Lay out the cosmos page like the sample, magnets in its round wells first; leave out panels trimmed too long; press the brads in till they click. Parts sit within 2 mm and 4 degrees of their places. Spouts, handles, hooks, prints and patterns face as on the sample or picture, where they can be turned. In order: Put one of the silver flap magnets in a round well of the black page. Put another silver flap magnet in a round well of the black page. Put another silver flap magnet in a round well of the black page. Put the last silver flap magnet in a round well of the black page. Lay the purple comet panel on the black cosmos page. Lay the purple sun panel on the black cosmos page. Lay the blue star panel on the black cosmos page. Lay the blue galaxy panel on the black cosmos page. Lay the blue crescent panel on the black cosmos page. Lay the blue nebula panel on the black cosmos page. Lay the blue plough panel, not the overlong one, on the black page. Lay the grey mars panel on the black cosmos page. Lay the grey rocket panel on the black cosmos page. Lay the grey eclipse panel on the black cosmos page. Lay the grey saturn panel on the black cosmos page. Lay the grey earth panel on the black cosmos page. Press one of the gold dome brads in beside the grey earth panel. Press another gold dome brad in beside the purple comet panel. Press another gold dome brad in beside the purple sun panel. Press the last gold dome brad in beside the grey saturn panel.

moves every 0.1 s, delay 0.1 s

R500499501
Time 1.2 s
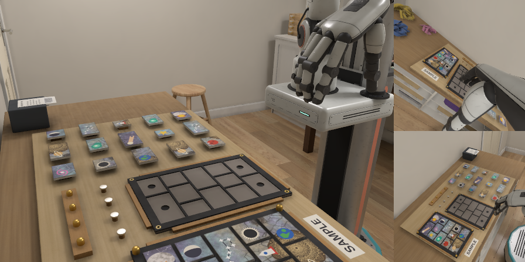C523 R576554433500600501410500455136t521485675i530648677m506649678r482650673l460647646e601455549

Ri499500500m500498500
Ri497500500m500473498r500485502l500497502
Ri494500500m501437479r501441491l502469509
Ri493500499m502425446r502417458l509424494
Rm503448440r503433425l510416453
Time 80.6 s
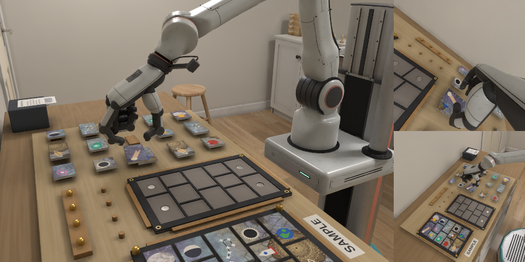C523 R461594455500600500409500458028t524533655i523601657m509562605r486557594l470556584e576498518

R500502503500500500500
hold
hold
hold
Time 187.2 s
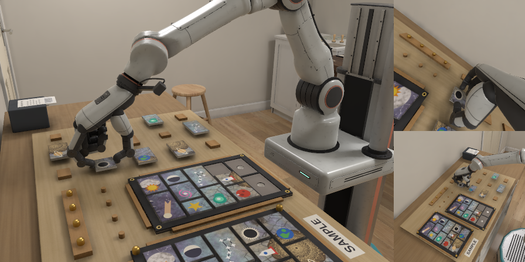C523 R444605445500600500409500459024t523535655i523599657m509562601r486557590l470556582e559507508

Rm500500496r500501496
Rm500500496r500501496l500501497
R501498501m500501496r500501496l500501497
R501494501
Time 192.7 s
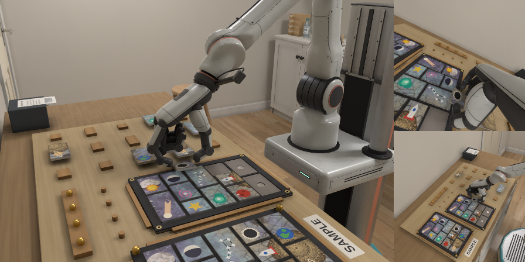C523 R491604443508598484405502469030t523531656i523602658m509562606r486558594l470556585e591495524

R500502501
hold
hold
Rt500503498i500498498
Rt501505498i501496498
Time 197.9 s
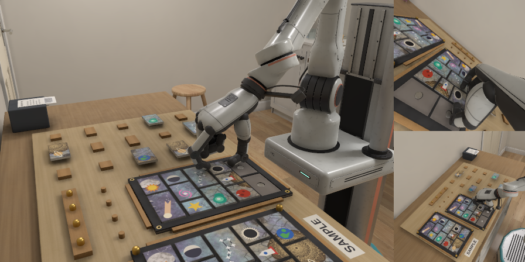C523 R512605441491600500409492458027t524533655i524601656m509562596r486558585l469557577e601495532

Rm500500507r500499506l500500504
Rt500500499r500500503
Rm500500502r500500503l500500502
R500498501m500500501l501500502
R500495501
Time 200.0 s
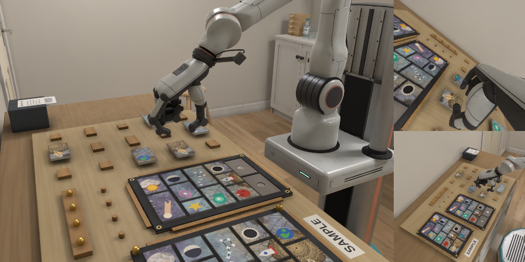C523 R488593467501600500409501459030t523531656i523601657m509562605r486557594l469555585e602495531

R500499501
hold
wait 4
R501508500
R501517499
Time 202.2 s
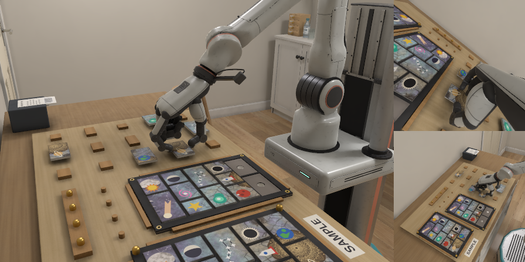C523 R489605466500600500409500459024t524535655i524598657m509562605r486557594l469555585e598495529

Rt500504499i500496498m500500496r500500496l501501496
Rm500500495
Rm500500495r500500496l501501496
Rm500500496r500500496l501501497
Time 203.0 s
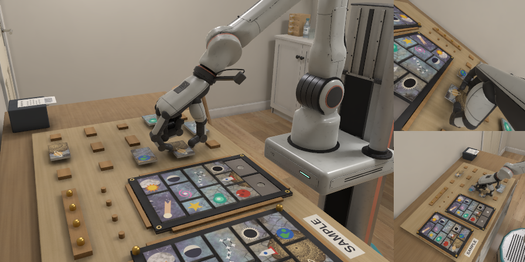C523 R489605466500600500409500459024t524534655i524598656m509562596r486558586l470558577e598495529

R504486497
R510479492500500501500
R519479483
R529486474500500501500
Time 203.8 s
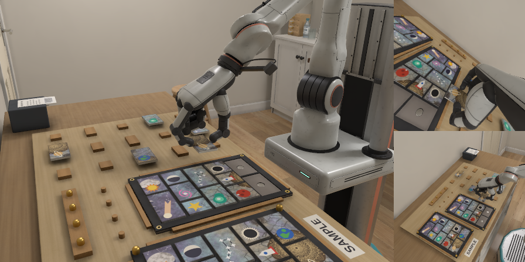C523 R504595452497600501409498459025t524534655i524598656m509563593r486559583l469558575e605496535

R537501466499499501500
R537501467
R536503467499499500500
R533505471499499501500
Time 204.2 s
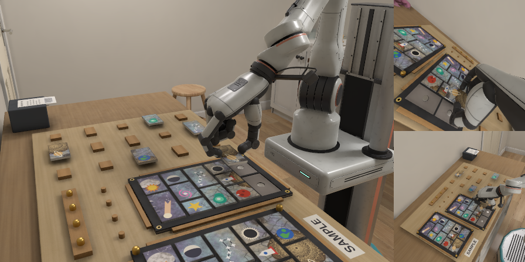C523 R520595437494600501409495459025t524534655i524598656m509563593r486559583l469558575e603495537

R526509477
R520511482499500500500
R514512488
R508511494
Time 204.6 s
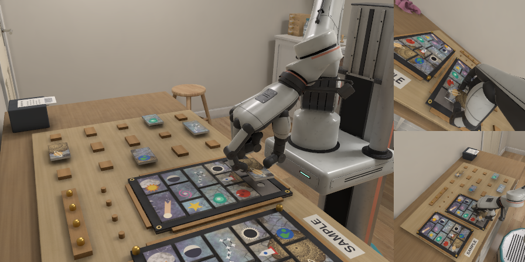C523 R532599426492600500409492459025t524534655i524598656m509563593r486559583l469558575e600495532

R503509498500499500500
R500505501
hold
hold
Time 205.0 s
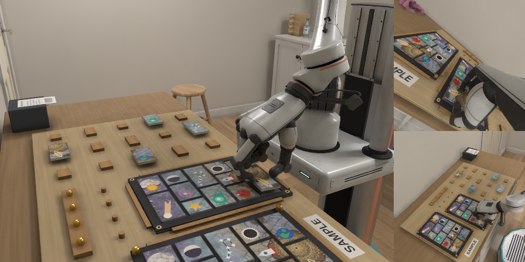C523 R534603424491600500410492458025t524534655i524598656m509563593r486559583l469558575e598495530

hold
hold
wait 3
R501502500499501499500
R501505500
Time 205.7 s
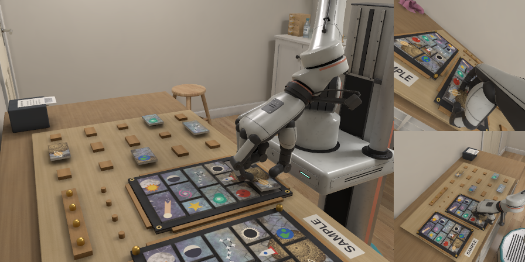C523 R534603424492600500409492458025t524534655i524598656m509563593r486559583l469558575e599495530

R501505501499500499500
R500503501
R501501501
R502500500i500497499r500501500
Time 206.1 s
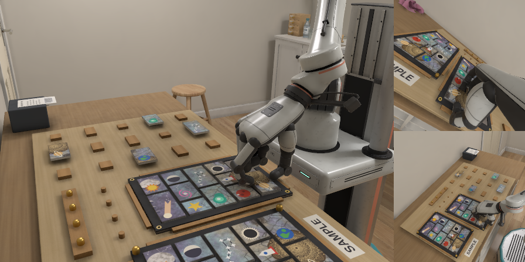C523 R534605424493600499409493459025t524534655i524598656m509563593r486559583l469558575e598495529

R502500500t500501500i500499500
Rt500499500i500501500r500499500
Rt500498500r500499500
R500499501t500497500i500502500
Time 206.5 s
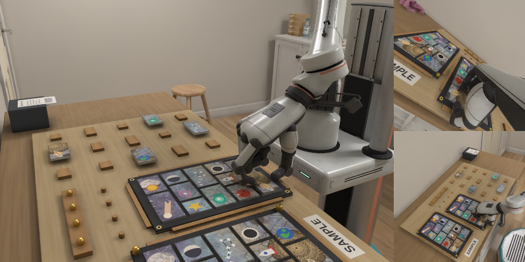C523 R535605424493600499409493459025t523534655i524599656m509563593r486558583l469558575e598495529

Rt500498500m500499505r500499503l501498503
Rm500499508r500499506l501497504
Rm500500509r500499506l501497504
Rm500500507r500500506l500500502
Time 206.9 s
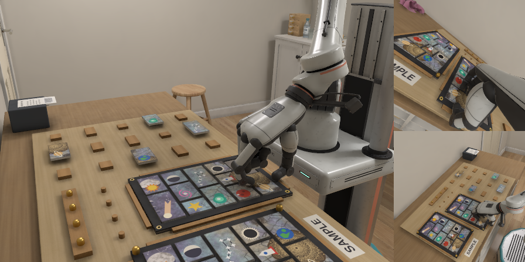C523 R535605424493600499409493459028t523532655i524600657m509562599r486557587l470555579e598495529

Rt500501500r499501504l501500503
Rr500500503
Rm500500501r500500502l501500503
hold
R500499501l500501502
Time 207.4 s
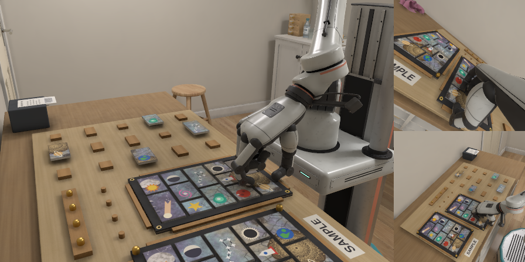C523 R535605424493600499409493459027t523533655i524600657m509562605r486557593l470555583e598495529

R500494501
R499488502t499498501i499502501
R492481505
R482477509t500499501
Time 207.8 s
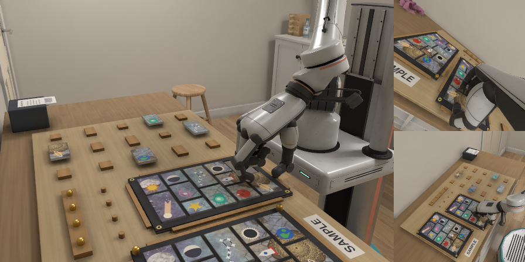C523 R535602424493600499409493459029t523532655i523601657m509562605r486557594l470555584e599495530

R469481515501500499500
R459489520
R453494523500501499500
R452497524500501499500
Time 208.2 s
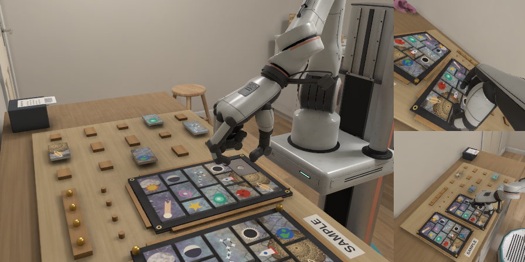C523 R521595431494600499409495459030t523531656i523602658m509562605r486557594l470555584e600495533

R452499523
R452500523500500500500
R453499523500500500500
R452499524501501500500
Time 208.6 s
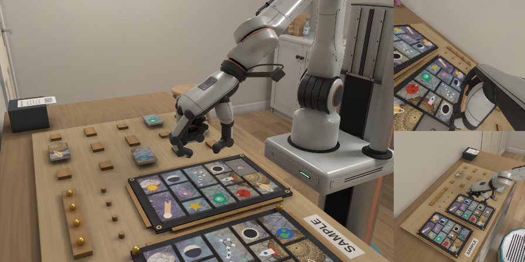C523 R500595440497600499409497459030t523531656i523602658m509562605r486557594l470555584e598495529

R452500524501501500500
R454500523500501500500
R457500521500501500500
R462500519
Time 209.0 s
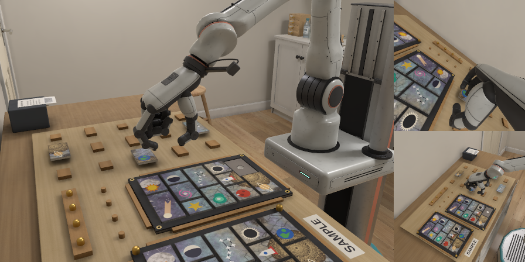C523 R480595450499600500409499459030t523531656i523602658m509562605r486557594l470555584e590496523

R469502516500500500500
R476503513500500500500
R484505509
R491506505
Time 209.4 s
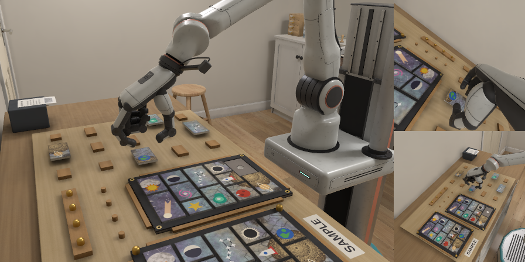C523 R467596456501600500409500459030t523531656i523602658m509562605r486557594l470555584e582497520

R497505503
R500502502
R500500501
hold
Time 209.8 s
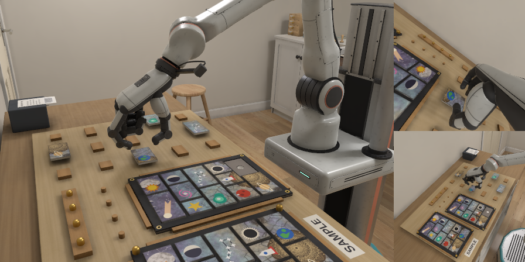C523 R466598457500600500409500459030t523531656i523602658m509562605r486557594l470555584e580497519

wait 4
R502499501
hold
hold
hold
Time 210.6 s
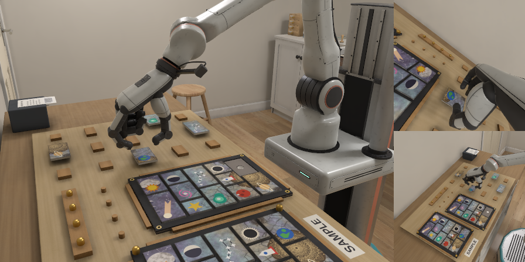C523 R466598457500600500409500459030t523531656i523602658m509562605r486557594l470555584e580497519

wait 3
R501508500
R501516500
R501516500501501499500
R501509500
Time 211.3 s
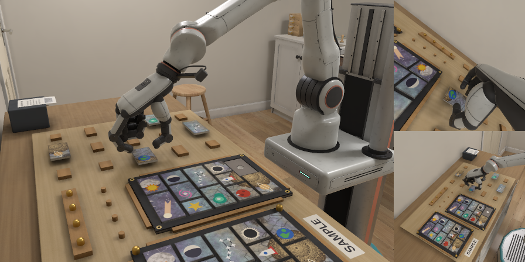C523 R466601457500600500409500459030t523531656i523602658m509562605r486557594l470555584e579498519

R501505501500500500500
R501502501
hold
hold
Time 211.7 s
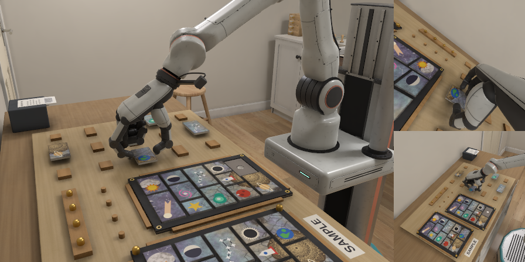C523 R466604457500600501408501460030t523531656i523602658m509562605r486557594l470555584e577498518

Rt500503499i500497499
Rt501505499i501495499
hold
Ri501495499
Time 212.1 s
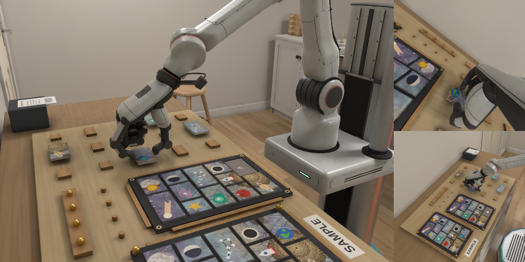C523 R466604457500600501408501460024t524535655i524599657m509562605r486557594l470555584e577498518

Rt499497500i500498499
Rt499500500i500496499m500500497r500500497l500500498
Rm500499495r500500496l501500496
Rt501505498i501495499r500500496
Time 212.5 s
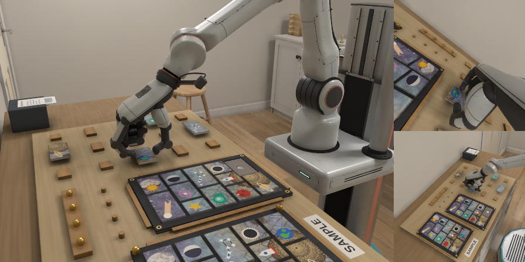C523 R466604457500600501408501460025t523533656i524597656m509562603r486557592l470555583e578498518

Rm500500495r500500496l501501496
Rm500500495r500500496l501501496
Rm500500496r499501496l500501497
Rm500501496r499501497l500501497
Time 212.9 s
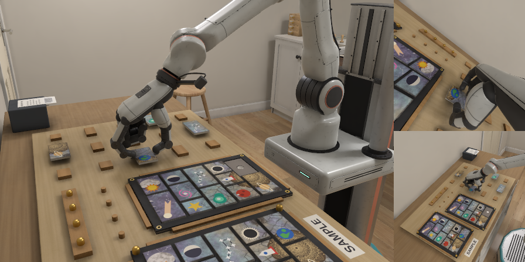C523 R466604457500600501408501460025t524533655i524597657m509561597r486557586l470556578e578498518

R500495501r499501497
R502489501
R509482499m500501499r500502498l500501499
R519479497
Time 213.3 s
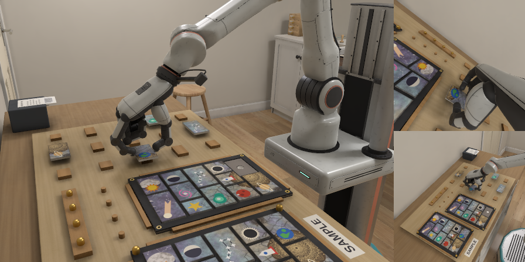C523 R466601457500600500408500460025t524533655i524597657m509562593r486558583l469558575e578498518

R532482494500500501500
R543489492
R549495490500500501500
R548498490500499501500
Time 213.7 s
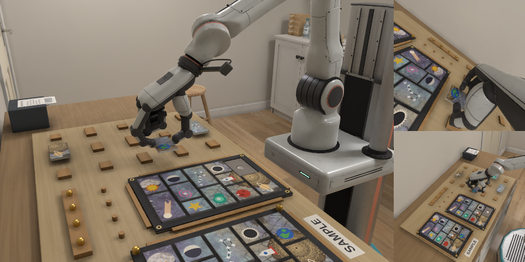C523 R481595453498600500408499460026t524533655i524597657m509563593r486559582l469558575e590496523

R549499490500499501500
R550500490
R549501491500500500500
R549502490500499501500
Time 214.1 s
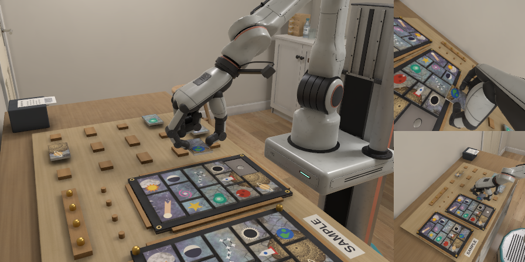C523 R502595449495600500409496460026t524533655i524597657m509563593r486559582l469558575e602495532

R544504491
R539507492500499500500
R531510494
R523512495500500500500
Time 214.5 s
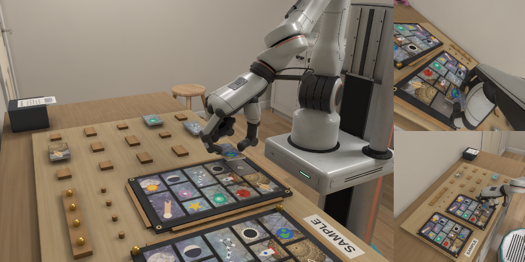C523 R520597445492600500409493459026t524533655i524597657m509563593r486559582l469558575e607496541

R514512497
R507511499
R502507500
hold
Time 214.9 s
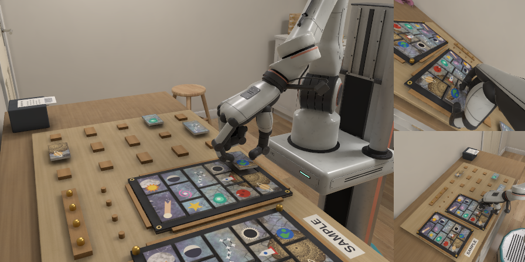C523 R525602444492600500409493459026t524533655i524597657m509563593r486559582l469558575e606496543

R500501501
hold
hold
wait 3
R499499500
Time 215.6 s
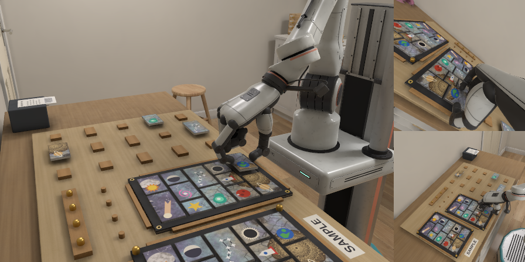C523 R525603444492600500409493459026t524533655i524597657m509563593r486559582l469558575e606496542

hold
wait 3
Rt500504499i501494498
hold
hold
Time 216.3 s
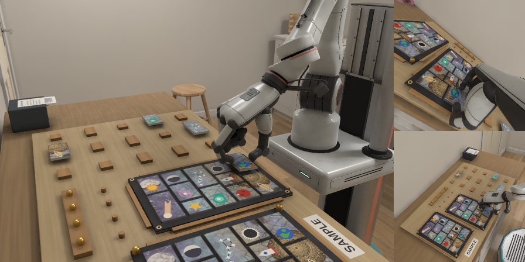C523 R525603444492600500409493459026t524533655i524596657m509563593r486559582l469558575e606496542

R500503501
R499506501
R499505501
R500503500
